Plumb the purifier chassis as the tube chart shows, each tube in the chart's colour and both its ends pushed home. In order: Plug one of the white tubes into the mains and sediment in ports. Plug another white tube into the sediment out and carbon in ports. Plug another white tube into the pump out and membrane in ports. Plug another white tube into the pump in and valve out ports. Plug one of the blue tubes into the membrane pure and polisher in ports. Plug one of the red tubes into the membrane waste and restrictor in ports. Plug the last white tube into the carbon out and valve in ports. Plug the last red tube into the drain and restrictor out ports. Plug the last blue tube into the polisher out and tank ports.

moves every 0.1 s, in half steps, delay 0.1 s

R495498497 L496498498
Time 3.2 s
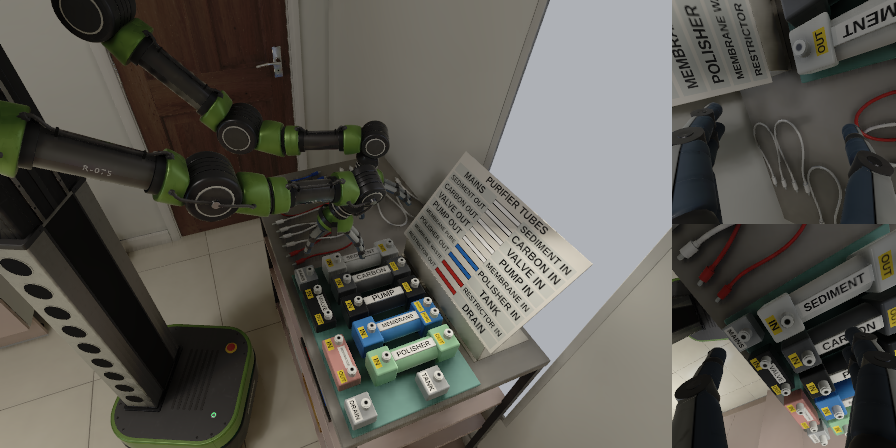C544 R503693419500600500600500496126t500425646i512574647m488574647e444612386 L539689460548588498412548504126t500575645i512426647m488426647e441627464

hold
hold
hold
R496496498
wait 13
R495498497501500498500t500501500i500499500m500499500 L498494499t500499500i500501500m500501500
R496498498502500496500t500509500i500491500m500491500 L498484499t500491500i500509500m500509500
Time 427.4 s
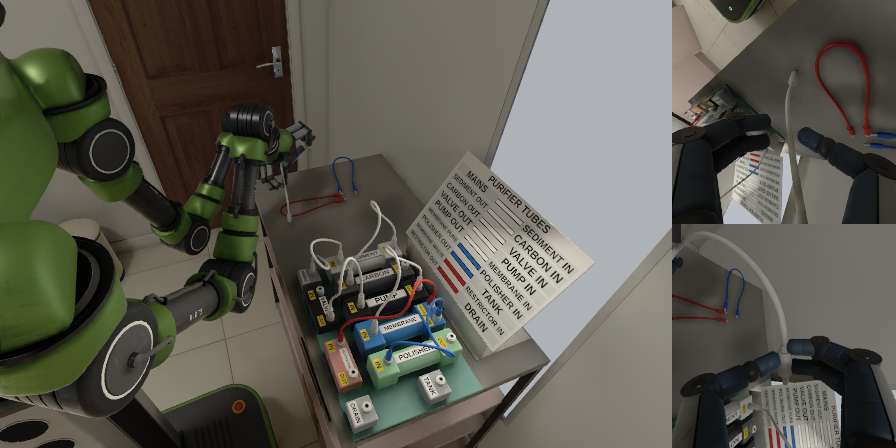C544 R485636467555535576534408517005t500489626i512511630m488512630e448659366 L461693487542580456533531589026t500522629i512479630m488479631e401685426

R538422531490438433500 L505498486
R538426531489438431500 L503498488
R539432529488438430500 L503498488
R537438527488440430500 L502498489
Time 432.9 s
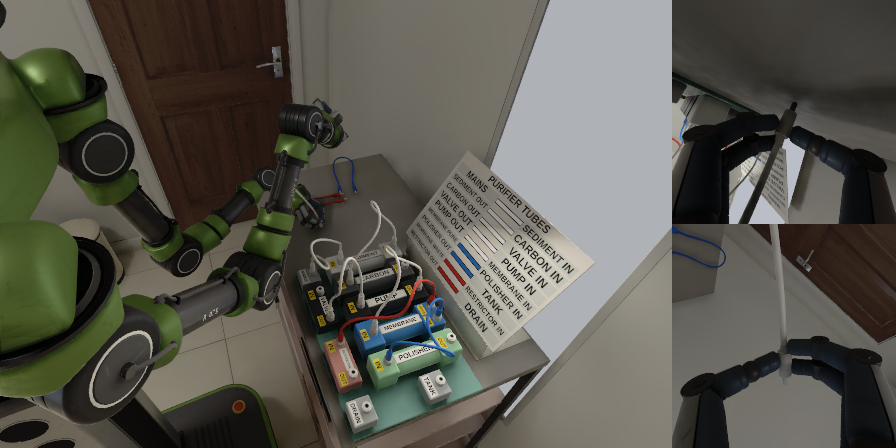C544 R498626480502522598430431517005t500489626i512511630m488512631e460656365 L492719473568556452541525588007t500514630i512487631m488492631e399689412

Lt500489493i500508497m500504496
Lt500485489i500512494m500508493
Lt500486490i500513493m500508494
Lt500489493i500515492m500506497
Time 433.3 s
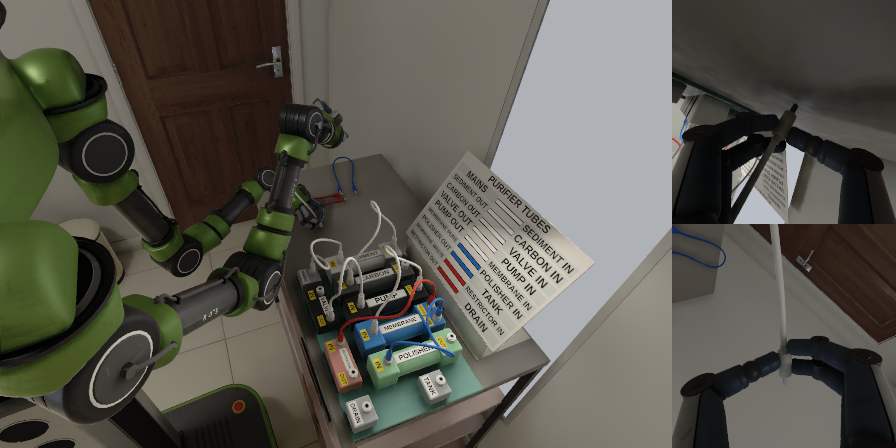C544 R498626480502522598430431517005t500489626i512511630m488512631e460656365 L492719473568556452541525588000t500508626i512486631m488499626e399689412

hold
Li500516492
Lt500489494
hold
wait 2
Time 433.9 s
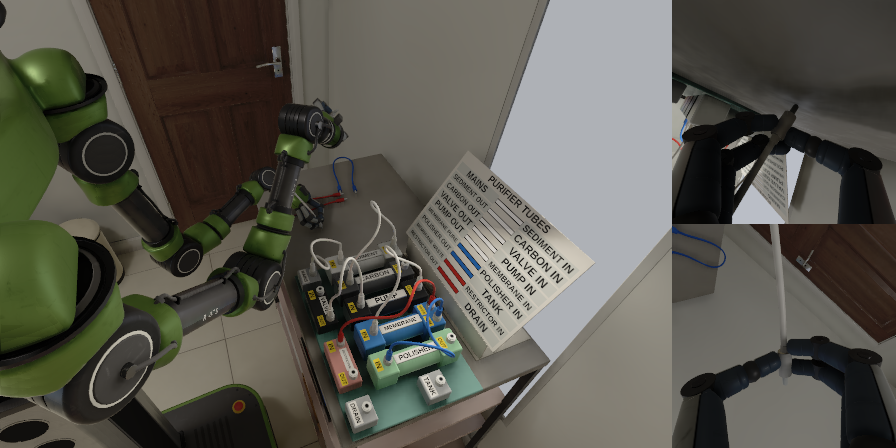C544 R498626480502522598430431517005t500489626i512511630m488512631e460656365 L492719473568556452541525588000t500508627i512486631m488500626e399689412

Li500517491m500504498
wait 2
R500498483500500507500t500519485i500482489m500481488 L500484497t500483488i500522486m500508494
R498496467501498519500t500520484i500481488m500480487 L500466497t500481485i500524484m500510492
R496496438503498535500 L500440497t500481485i500525483m500510492
R493494413505496551500 L504420495500502500500
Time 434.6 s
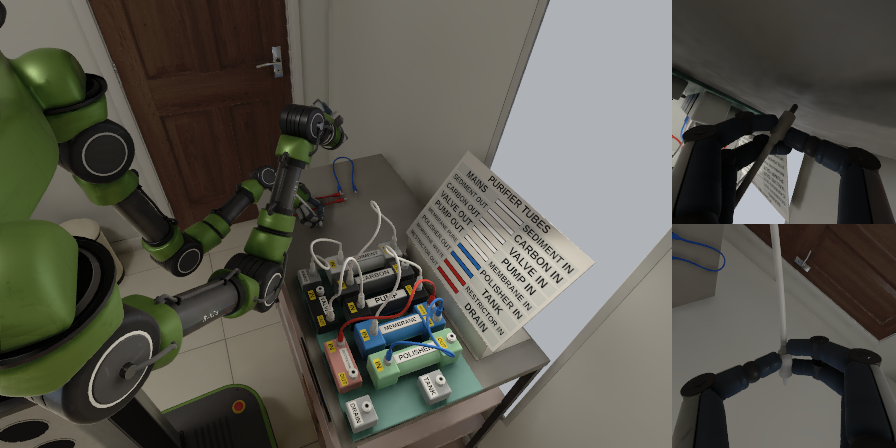C544 R498626476500521598435425516004t500490625i512511630m488512631e461657363 L492715473568556452541525588000t500507627i512486631m488502626e399689413

R492494389506496562500 L524408485498506504500t500480483i500524486
R490496376507494570500 L549406472498512507500m500509493
R487500368506494572500 L573410458496516511500
R486504366508494574500 L586418449494518512500
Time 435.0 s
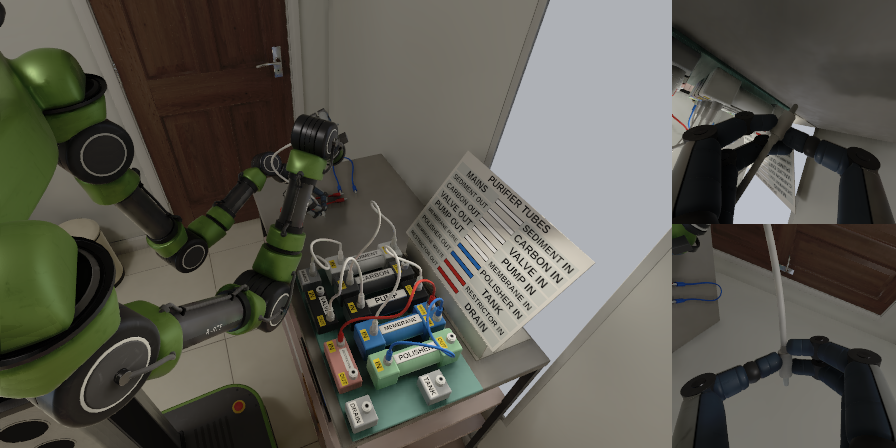C544 R497626459492516598465407512004t500490625i512511630m488512631e466664354 L498702470564557448545527585000t500507626i512486631m488502626e404688417

R484508365508494574500 L593426444495520514500
R483514363508494574500 L595430440495520514500
R480522365508494571500 L598434437495518514500
R478534367508496571500 L598436435495518514500
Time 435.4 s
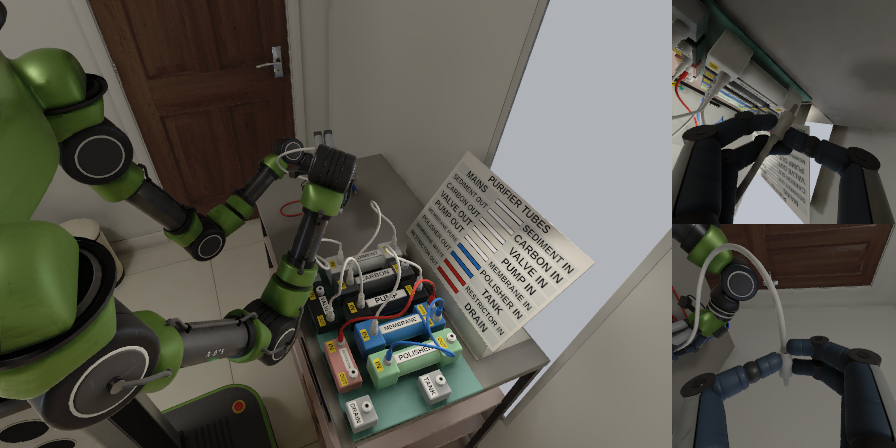C544 R494628438485507599503400508004t500490625i512511630m488512631e469672341 L513691461553560441551533579000t500507626i512486631m488502626e416683424

R475546372511500569500 L599440432495516514500
R472560379514504569500 L599442429496516515500
R468572387520510567500 L598444427496516515500
R463582396525516564500 L598448425498516514500
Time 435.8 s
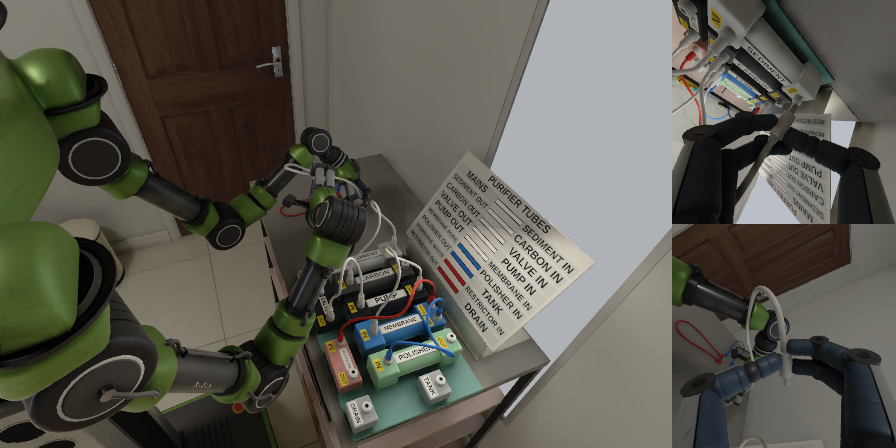C544 R491636420487495599539408501004t500490625i512510630m488512631e461684322 L528682450543562435555540574000t500507626i512486631m488502626e430676427

R458590407528524561500 L596452421498514514500
R455598416530532557500 L594458415499514516500
R457606425530536557500 L589466409499514516500
R463612433527538557500 L585478403499514516500
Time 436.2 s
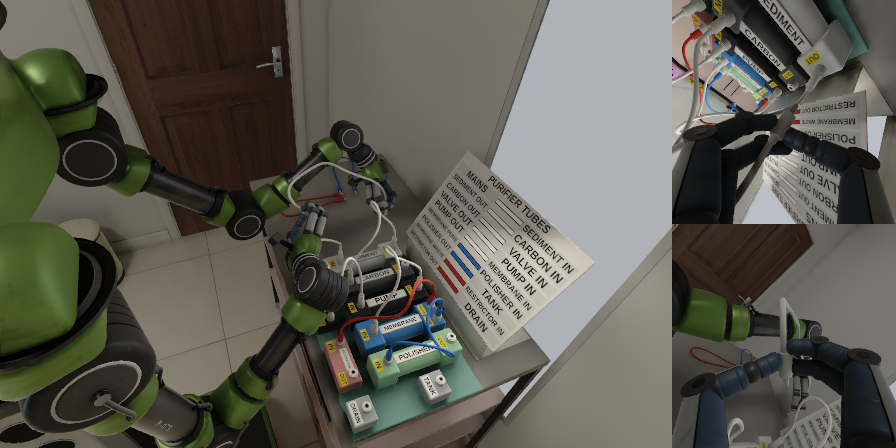C544 R485650406506478597564426480004t500490625i512511630m488512631e436691298 L543676438532565431557545569000t500507626i512486631m488502626e445666427

R469618441523536558500 L571500398501514514500
R478624449520534557500 L555520397502514513500
R485628456517532560500 L532544409503512510500
R493628463516532558500 L515562429
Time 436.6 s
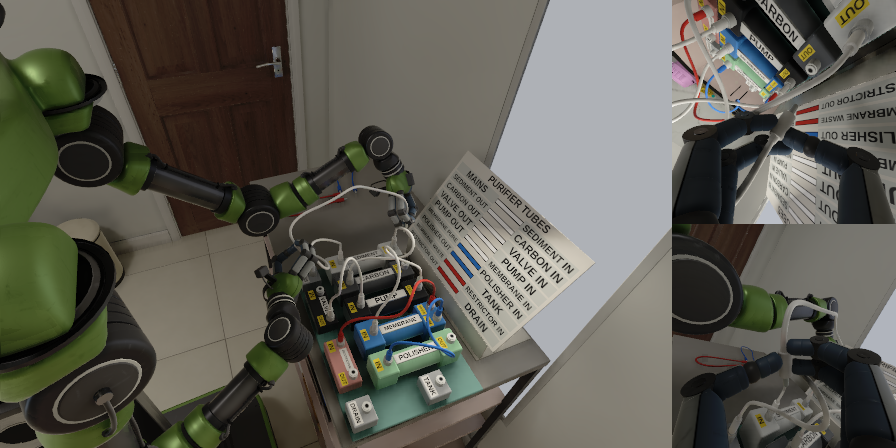C544 R481669398532473591578453459004t500490625i512511630m488512631e417688279 L553678422522567429559549564000t500507626i512486631m488502626e454660422

R502624469513532558500 L503570458
R508616474509530553500 L499570481
R512602479507526547500 L498560494
R513586483504522539500 L497550500
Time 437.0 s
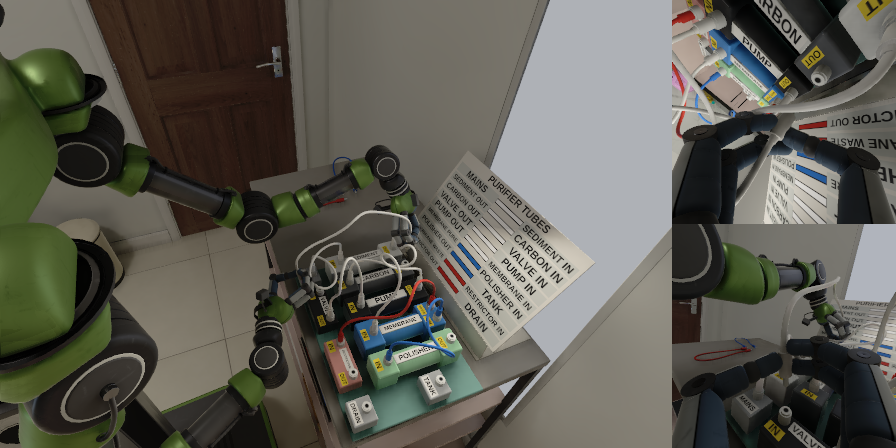C544 R483687393553480583580480444004t500490625i512511630m488512631e413685271 L553688417520567429559549563000t500507626i512486631m488502626e452662419

R509564488501518529500 L498538501
R506546491500514520500 L497530500
R501526494 L497520500
hold
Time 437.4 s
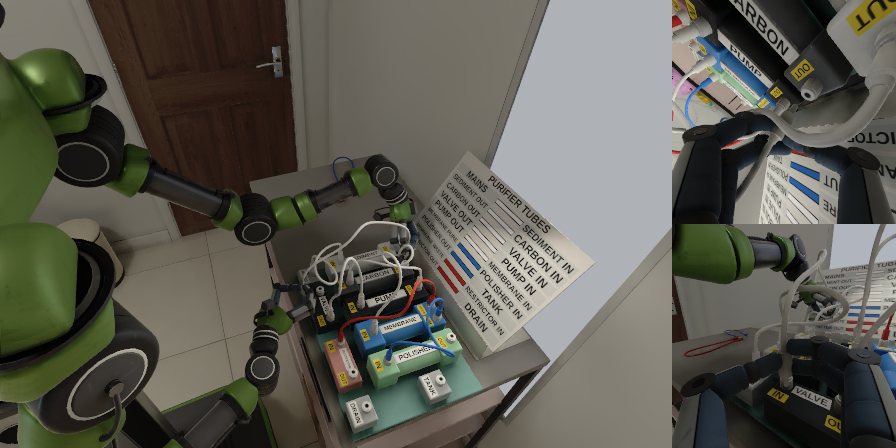C544 R485696392562487577577491437004t500490625i512511630m488512631e414685269 L553694417520568429559549564000t500507626i512486631m488502626e451664418

R499504498
R499500498501500502500
hold
hold
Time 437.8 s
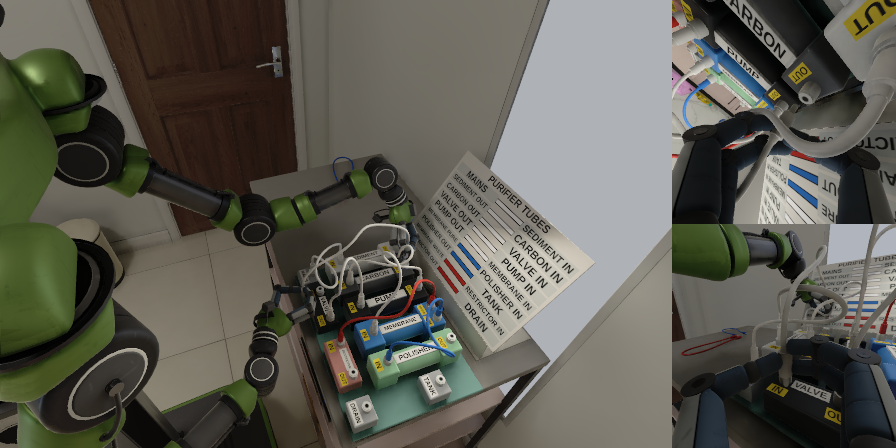C544 R485697391563488577577492436004t500490625i512511630m488512631e414685269 L553694417520568429559549564000t500507626i512486631m488502626e451664418

hold
hold
hold
R497500502 L497500500
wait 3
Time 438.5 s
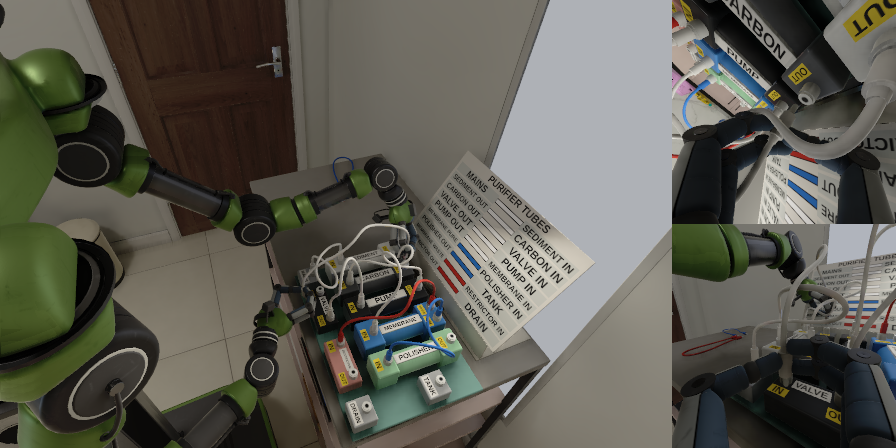C544 R485697392563488577577492436004t500490625i512511630m488512631e414685269 L553695417520568429559549564000t500507626i512486631m488502626e451664418

hold
R497498500
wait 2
L500504500506500501500
L504508499508500501500
L506510498511500502500
L506510498510500503500
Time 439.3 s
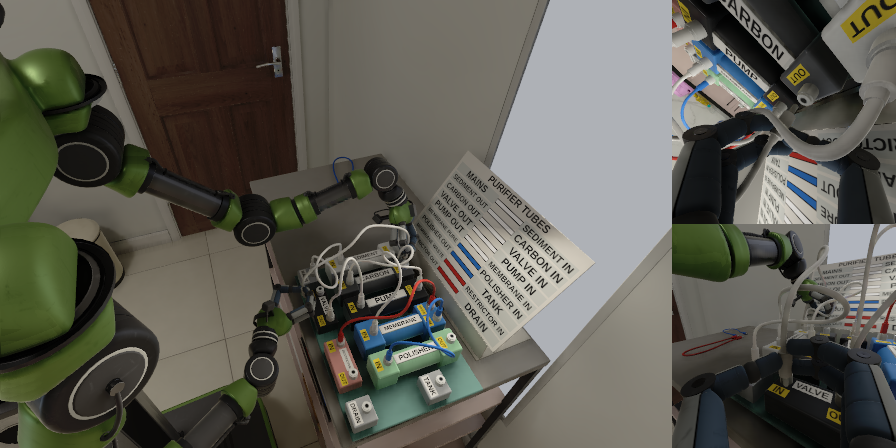C544 R485697392562488577577492436004t500490625i512511630m488512631e414685269 L554695418520569431559548565000t500507626i512486631m488503626e452664418

L503508498
hold
L499502498503500500500
hold
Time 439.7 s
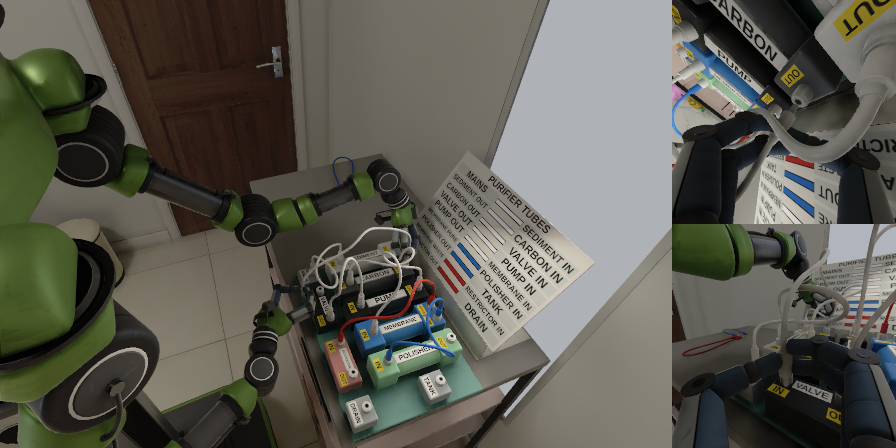C544 R485697392562488577577492436004t500490625i512511630m488512631e414685269 L554697417519572433559546566000t500507626i512486631m488503626e452663417

hold
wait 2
L499502498
L499504498
L499508498
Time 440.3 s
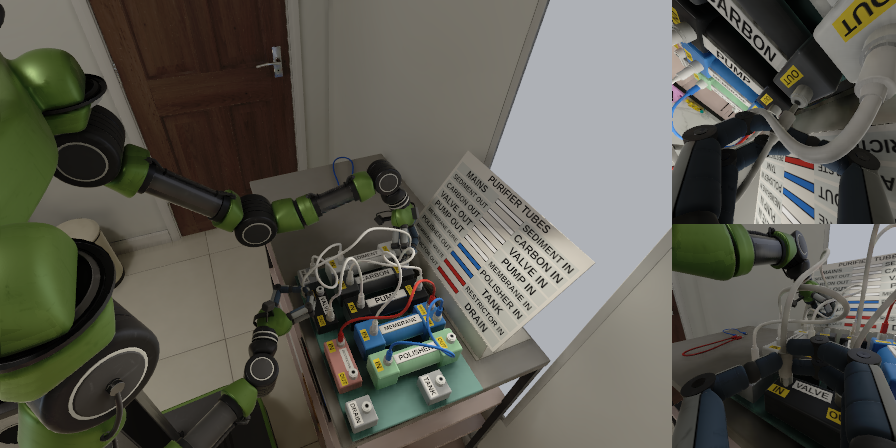C544 R485697392562488577577492436004t500490625i512511630m488512631e414685269 L554697417519573434559546567000t500507626i512486631m488503626e452663417

L499510498
L497512500
L497512500
L497510500
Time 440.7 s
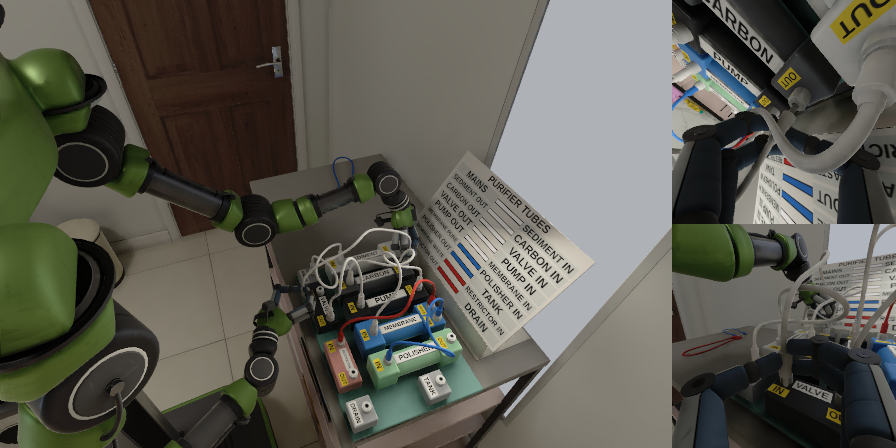C544 R485697392562488577577492436004t500490625i512511630m488512631e414685269 L554699417519573434559546567000t500506626i512486631m488503626e452663417

L497512500
hold
L497508500
hold
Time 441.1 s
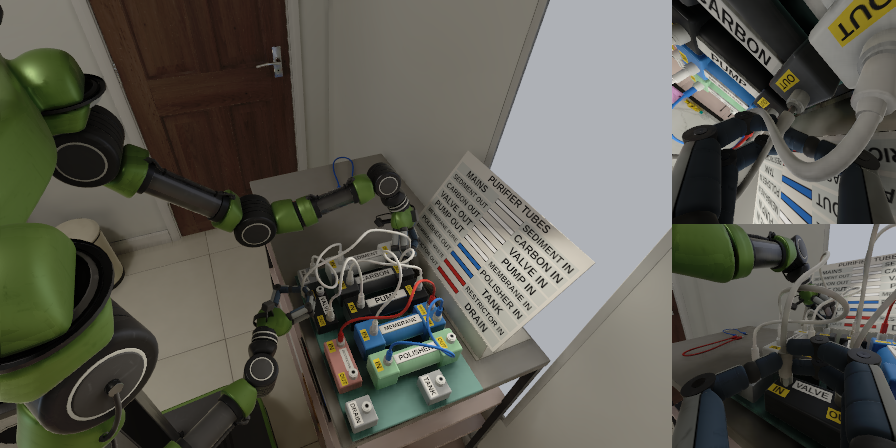C544 R484697392562488577577492436004t500490625i512511630m488512631e414685269 L555699417519572434559546567000t500506626i512485631m488503625e452663417

hold
hold
L497508500
hold
hold
hold
L497508500
L497510500
L497512500
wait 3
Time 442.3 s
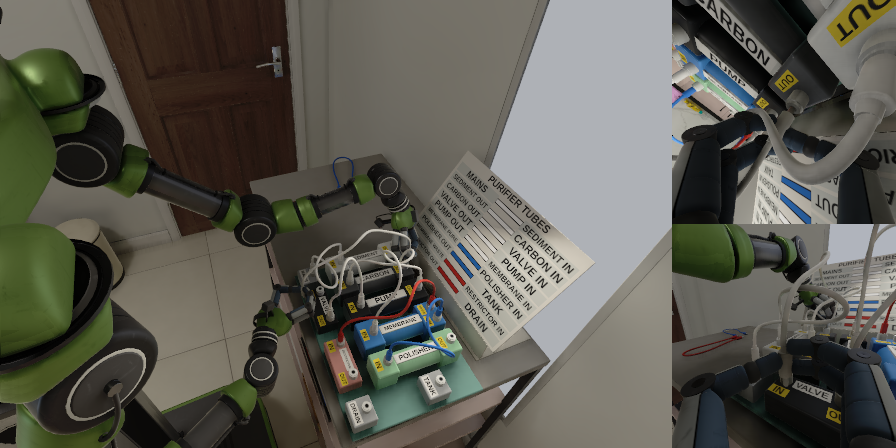C544 R484697392562488577577492436004t500490625i512511630m488512631e414685269 L555700417519573434559546567000t500506626i512485631m488503625e452663417

hold
hold
hold
L496506501
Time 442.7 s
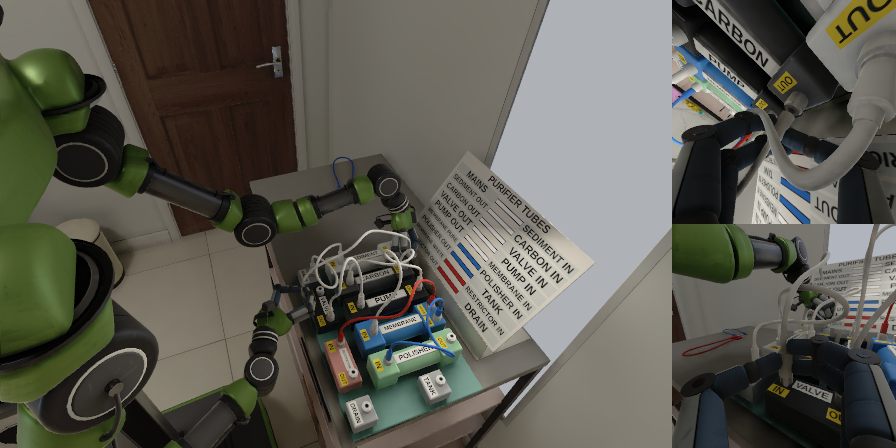C544 R484697392562488577577492436004t500490625i512511630m488512631e414685269 L555700417519573434559546567000t500506626i512485631m488503625e452663417

L496508501
L494510502
L494510505
L492510506
L492510506
